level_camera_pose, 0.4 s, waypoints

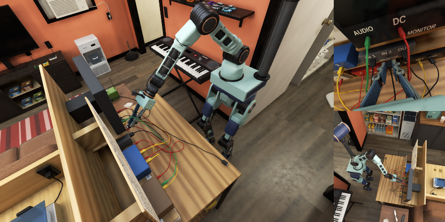R -278 703 561, -62 65 -44, -58 0 81, 19. Base. Camera 889, -8 74 66, 99 11 0
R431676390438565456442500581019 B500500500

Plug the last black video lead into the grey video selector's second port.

R428676388437563455442500581000
